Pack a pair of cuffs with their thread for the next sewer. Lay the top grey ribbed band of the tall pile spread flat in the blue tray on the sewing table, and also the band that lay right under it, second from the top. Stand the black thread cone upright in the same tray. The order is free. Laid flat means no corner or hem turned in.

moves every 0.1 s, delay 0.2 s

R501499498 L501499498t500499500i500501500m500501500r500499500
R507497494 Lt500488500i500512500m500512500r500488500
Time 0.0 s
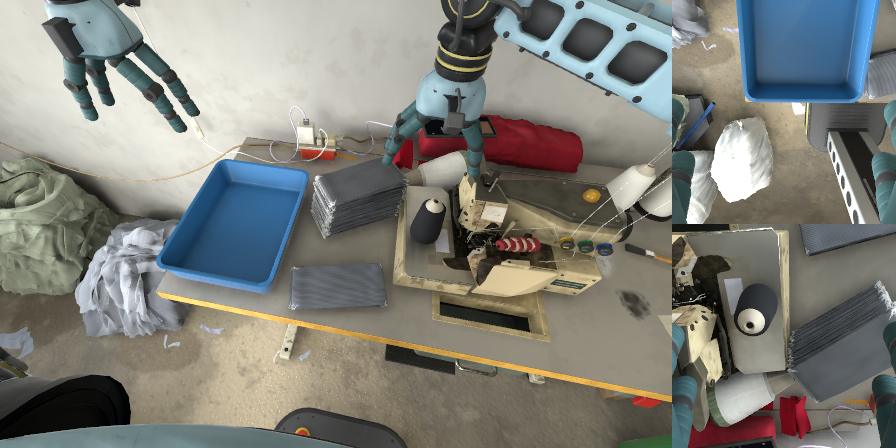C554 R539579342500600500402500520112t519434631i519566631m481566631r481434631e589534284 L434560344500600500598500480112t519566631i519434631m481434631r481566631e398510277

R516493486
R527488476 L501499499t500489500i500511500m500511500r500489500
R536484467 L502499499t500489500i500511500m500511500r500489500
R543481461 L503499499t500489500i500511500m500511500r500489500
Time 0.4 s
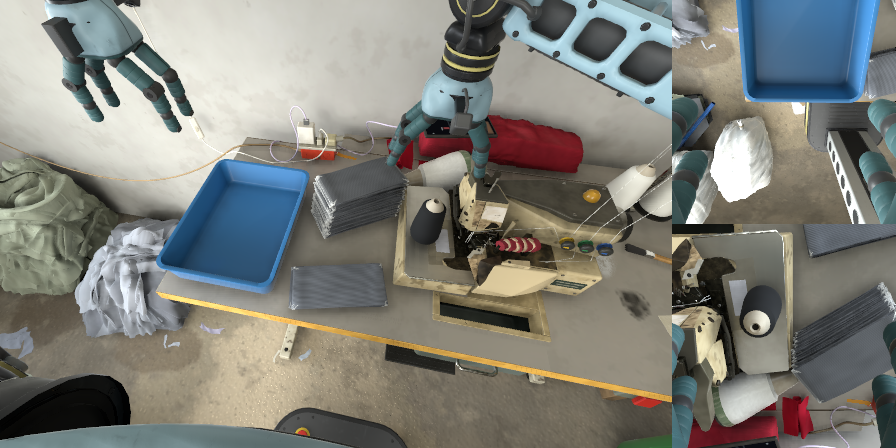C554 R542578340500600500402500520112t519434631i519566631m481566631r481434631e591534283 L435560344500600500598500480095t519555631i519444631m481444631r481556631e398510277

R548479457 L503499499t500489500i500511500m500511500r500489500
R550478456 L504499499t500500499i500501500m500501500r500499500
R551478454 L504499500t500491500i500514500m500514500r500486500
R551478454e538492451 L504500500t500497500i500504500m500504500r500496500
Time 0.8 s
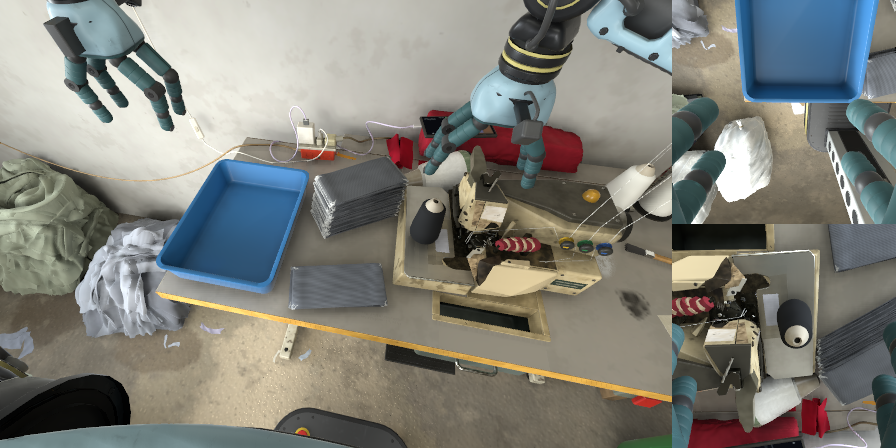C554 R554572329500600501402500520112t519434631i519566631m481566631r481434631e603533275 L435560344500600500598500480071t519543631i519455631m481455631r481545631e398510277

R551478454e534493450 L504500500
R549479456e529496452 L505499500t500491499i500513498m500513498r500487498
R546480459e525502455 L505499500t500501500i500499500m500499500r500501500
R540483464 L506499501t500502500i500498500m500498500r500502500
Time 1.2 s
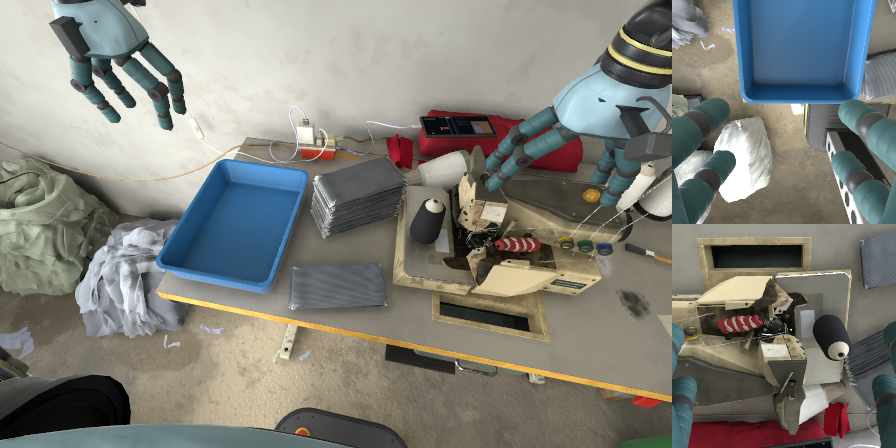C554 R570565315500600501402500520112t519434631i519566631m481566631r481434631e616531260 L436560345500600500598500480063t519539631i519461632m481461632r481539632e399509278

R533485470 L506500501
R523490478 L505500501
R514493487
hold
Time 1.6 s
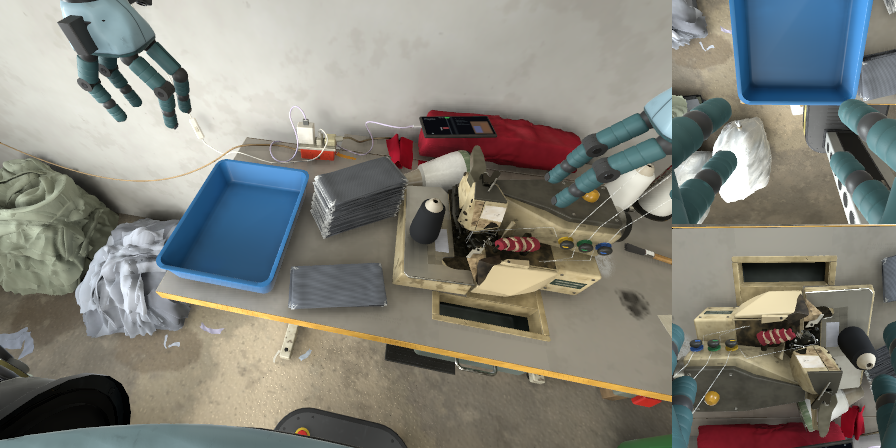C554 R582560305500600501402500520112t519434631i519566631m481566631r481434631e623532247 L438560345500600500598500480062t519540631i519461631m481461631r481539631e400509279

hold
L500499499
hold
hold
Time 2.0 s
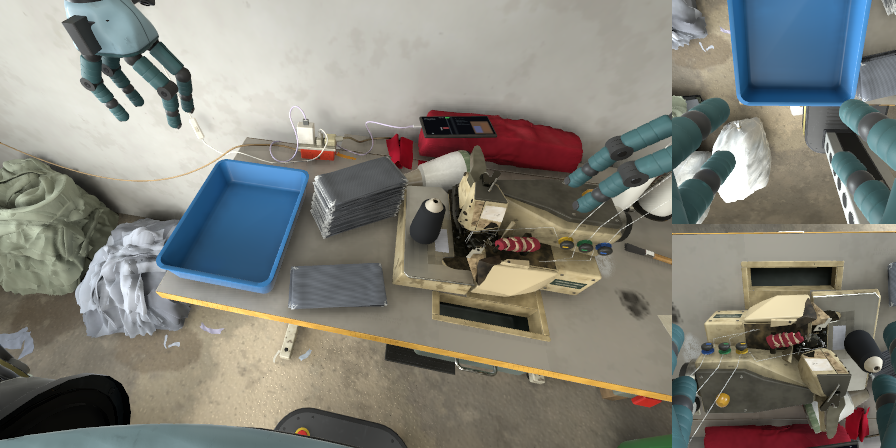C554 R585559303500600500402500520112t519434631i519566631m481566631r481434631e624533244 L438560346500600500598500480063t519540631i519461631m481461631r481539631e400508279

hold
hold
R500499498 L500499498
hold
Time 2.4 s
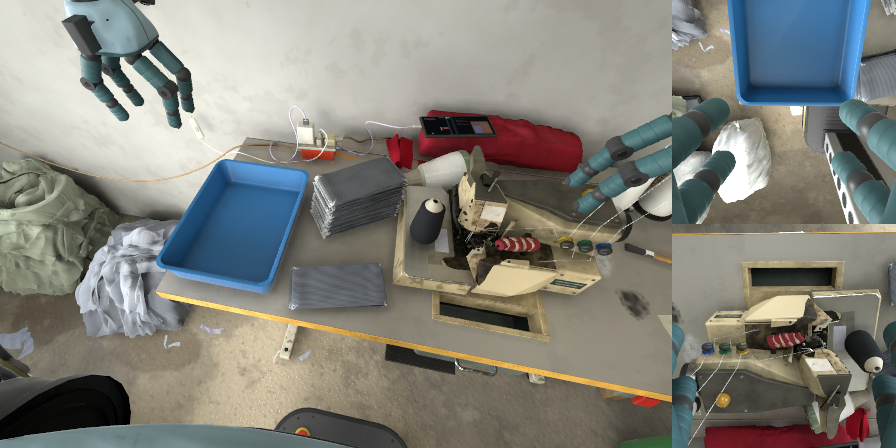C554 R585559303500600500402500520112t519434631i519566631m481566631r481434631e624533244 L439560346500600500598500480063t519540631i519461631m481461631r481539631e400508279

hold
hold
hold
L498499499
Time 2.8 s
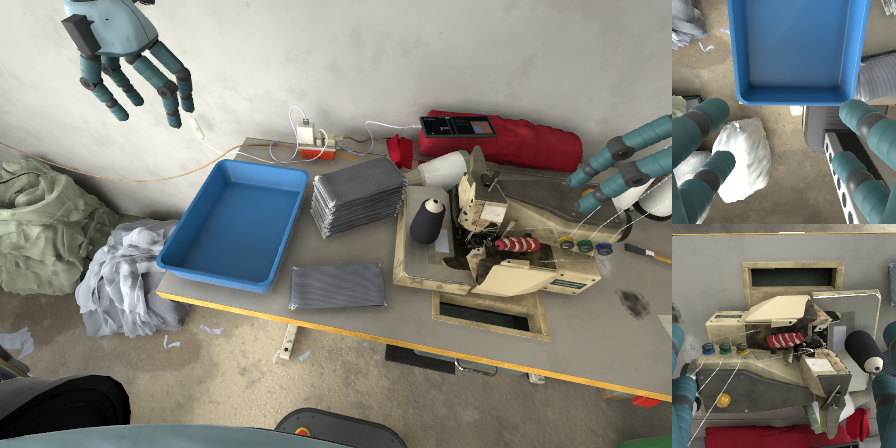C554 R585559303500600500402500520112t519434631i519566631m481566631r481434631e624533244 L439560345500600500598500480063t519540631i519461631m481461631r481539631e400508279

L491499500502498499500
L480499503504496496500
R499500498 L465500506506492493500e481512485
L450503508508489490500e474518479
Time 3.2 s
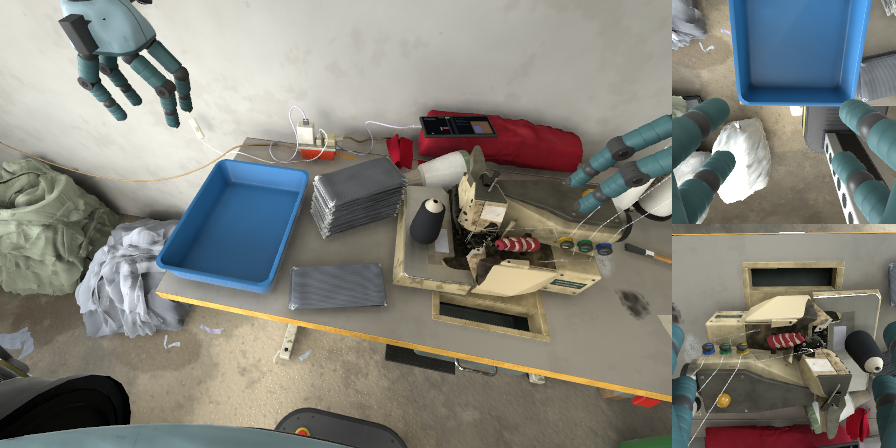C554 R585559303500600500402500520112t519434631i519566631m481566631r481434631e624533244 L437560346500600500598500481063t519540631i519461631m481461631r481539631e400508279

L438509509509487487500e468527474
L433519508510487484500e464540472
L436533509511487481500e463553474
L447550511511490479500e467565480
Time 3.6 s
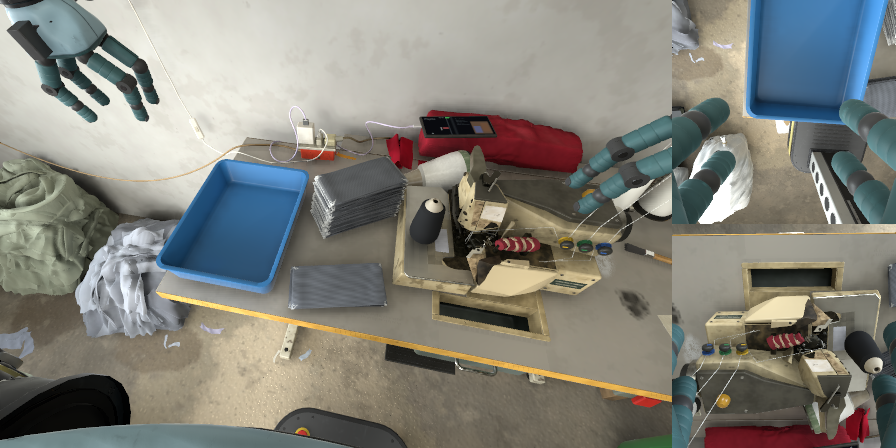C554 R585559302500600500402500520112t519434631i519566631m481566631r481434631e624533244 L422561349511599509599489492063t519540631i519461631m481461631r481539631e392514273

L469565516510494477500e474576488
L498576523510500477500e484583503
L533581532510507478500e498588519
L569579540512514482500e513585535
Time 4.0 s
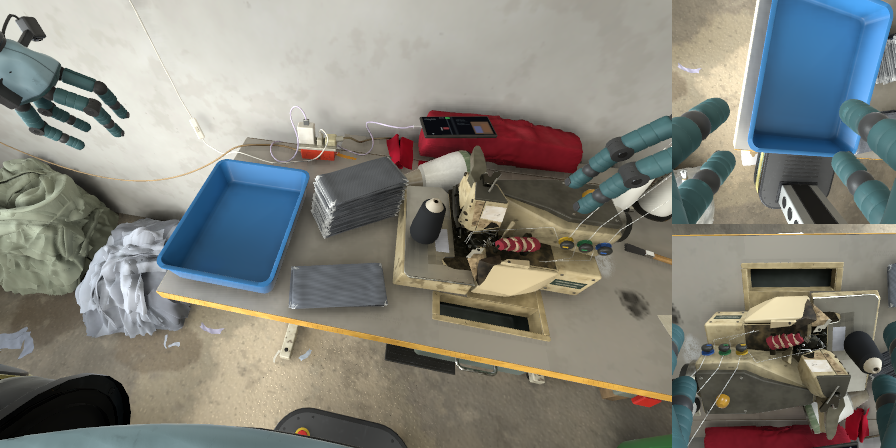C554 R585559303500600500402500520112t519434631i519566631m481566631r481434631e625533244 L407576353533592523594466500063t519540631i519461631m481461631r481539631e381532265

L604569546515523486500e529575551
L634552546518530492500e543559563
L653532541522535498500e554539569
L661512531525537503500e562522570
